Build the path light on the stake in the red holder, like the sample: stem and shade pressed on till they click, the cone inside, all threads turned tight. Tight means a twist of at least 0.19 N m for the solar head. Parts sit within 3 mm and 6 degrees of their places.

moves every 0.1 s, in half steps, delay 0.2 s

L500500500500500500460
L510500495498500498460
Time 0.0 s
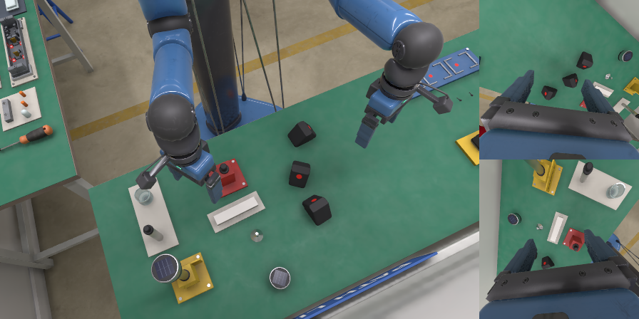C566 R470669308503599485417511555094e455635391 L571669340500599484427489433094e548628424

L523498485492498494460
L548498469485498481500
L577496453478500469461
L586494447476500464500
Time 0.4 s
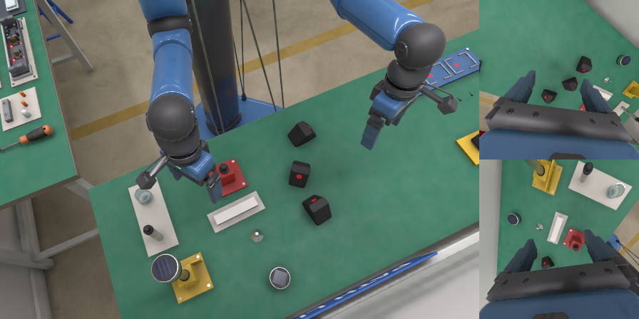C566 R470669308503599485417511555094e455635391 L576669336507597478427490433074e548628423

L579492451478500465500
L561492462484500471500
L540496476491500481500
L521498489497500490500
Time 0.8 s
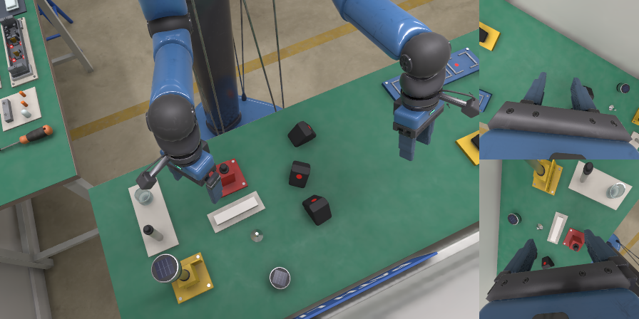C566 R470669308503599485417511555094e455635391 L593667326529589464425498434049e550627422

hold
hold
L500500500
B500501497
B499504488
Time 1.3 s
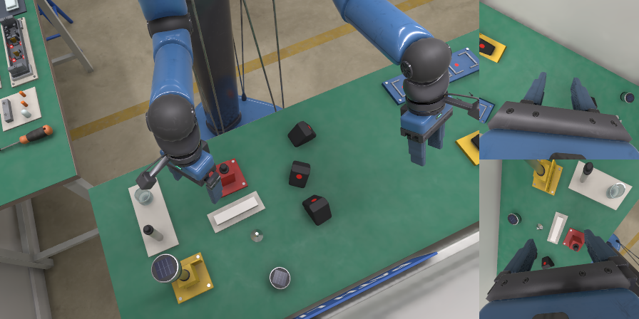C566 R470669308503599485417511555094e455635391 L596667324533587463425500434049e550627421

L500498500 B497507477
R500498502 B496511466
B496514456
B495518447
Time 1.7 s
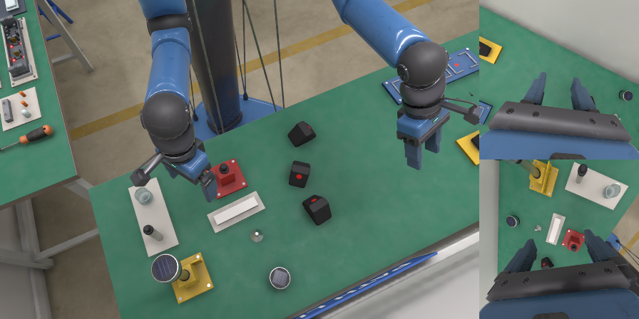C566 R465669310502599485420511560094e454635396 L591667320531587461422500438049e550627419

B494520439
B494522433
B495523429
B494524425
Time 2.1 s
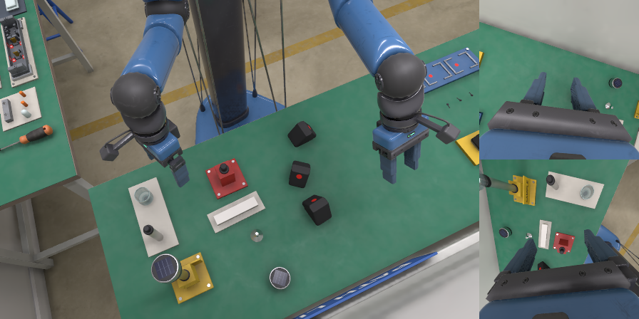C566 R448669323499599485432511572094e452635410 L574667311524587456412500452049e551627415

B494524424
B494524425
B494523427
B494522431
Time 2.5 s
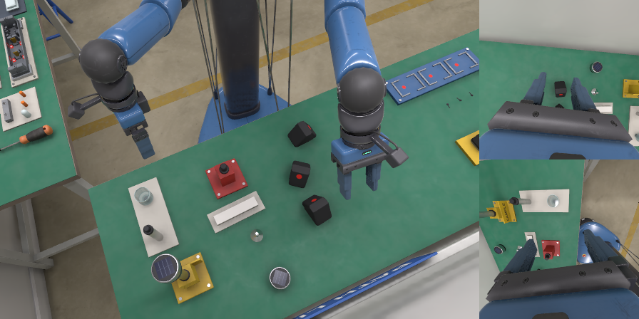C566 R430669343496599485451511586094e454635426 L550667302513587452403501474049e551627408

B494520437
B495518445
B496515453
B496512462
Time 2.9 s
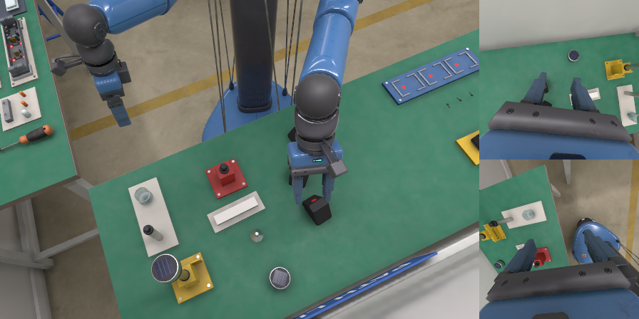C566 R417669364493599486469511595094e458635440 L526667299503587450400500495049e550627403

B497508473
B498505485
hold
hold
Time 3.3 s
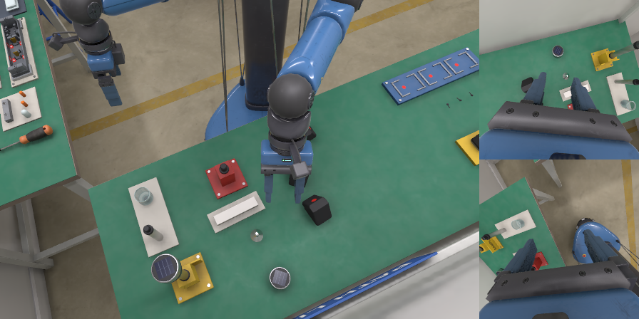C566 R413669376491599487480511597094e461635446 L514667300498587450400500505049e549627401

B500500500
R500504500 L500504500
R500514500e500516500 L500514500e500514500
R500528502e500532500 L500528500e500530500
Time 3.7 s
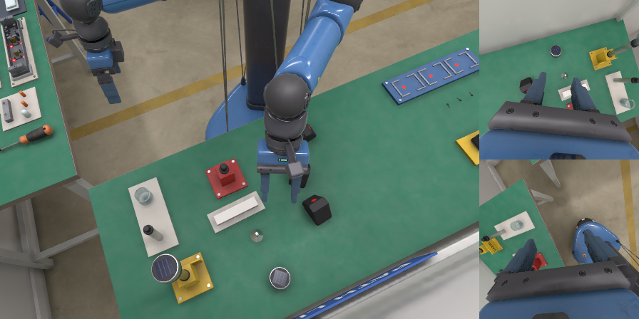C566 R413669376491599487480511597094e461635447 L514667300498587450400500506049e549627401

R500538500e500540500 L500538500e500540500
R500548500e502540502 L500546500e500540502
R500548500e502540502 L500548500e500540502
R500544500e502540502 L500544500e500540500
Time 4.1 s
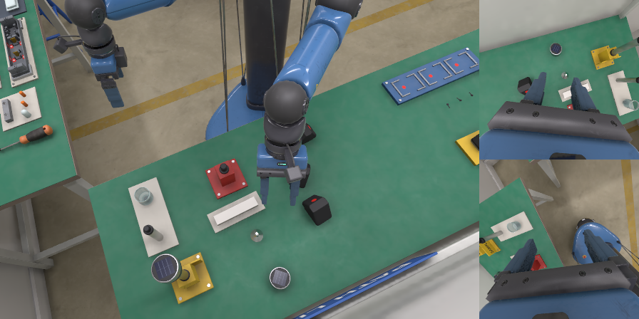C566 R413676376491599487480511597094e461643447 L514675300498587450400500506049e549635401

R500540500e500540500 L500540500e500540500
R500538500e500540500 L500540502e500540500
R500538500e500540500 L500538502e500540500
R500538500e500540500 L500538500e500540500
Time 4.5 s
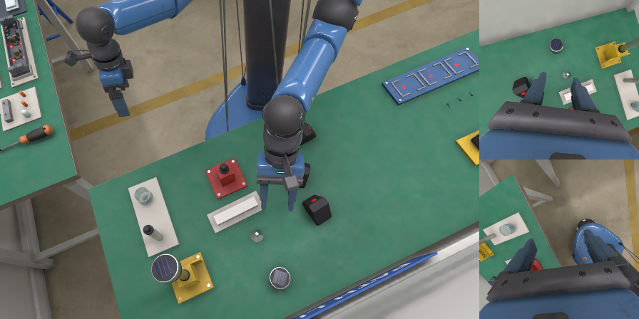C566 R413686376491599487480511597094e461652447 L514685300498587450400500506049e549644401

R500536500e500540500 L500538500e500540500
R500536500e500540500 L500538500e500540500
R500540500e500540500 L500538500e500540500
R500540500e500540500 L502538500e500540500
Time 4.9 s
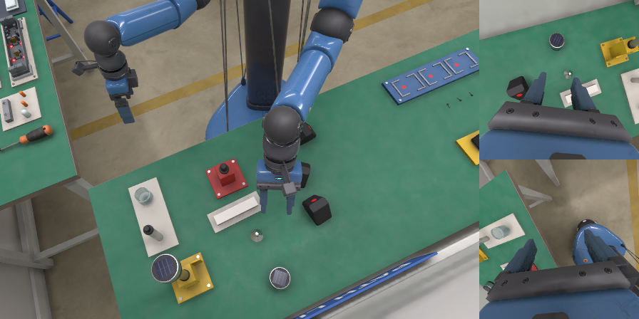C566 R413695376491599487480511597094e461661447 L514694300498587450400500506049e549653401

R500536500e500540500 L502536500e500540500
R500526500e498540498 L500528500e500540498
R500514500e498528498 L500514500e498526498
hold
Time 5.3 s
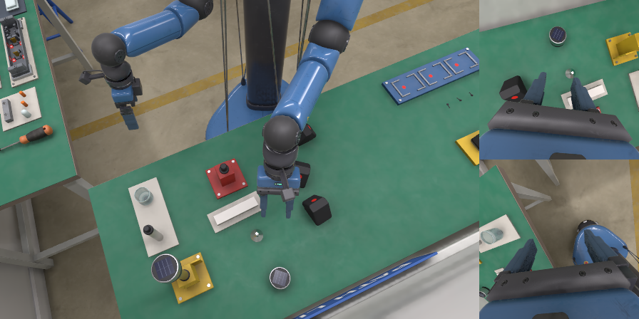C566 R413704376491599487480511597094e461670447 L514702300498587450400500506049e549662401

hold
R502500502
hold
hold
